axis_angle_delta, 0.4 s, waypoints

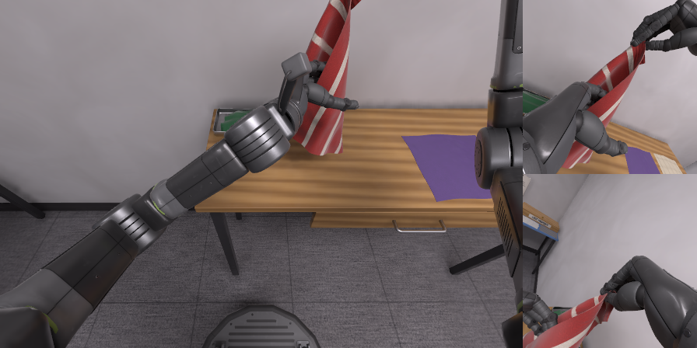R 565 -129 1272, 28 50 -82, 39 72 57, 0, tips 12 42 124, 22 47 125, 4 51 126, -12 47 122, -27 49 109. L 484 -146 1135, 33 -91 -24, -94 -30 -13, 80, tips 15 1 125, 21 -94 125, 4 -94 125, -13 -95 122, -28 -96 106. Base. Head 0 50. Camera 88 -2 1380, 61 0 -79, 0 -100 0

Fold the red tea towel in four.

right position: 0.0 0.0 0.0; rotation: -0.93 0.01 0.37 0.1; thumb: 0.6 2.9 -1.4; index: -0.4 -1.4 -0.7; middle: 0.1 -1.0 -0.5; ring: 0.0 0.0 0.0; little: 0.0 0.0 0.0
left position: 0.1 0.2 -0.5; rotation: 0.08 0.07 -0.99 0.8; gripper: 7.0; thumb: 0.0 -0.6 0.0; index: 0.0 0.8 0.0; middle: 0.0 0.8 0.0; ring: 0.0 0.7 0.0; little: 0.1 1.5 0.3
base: 0.0 0.0 0.0
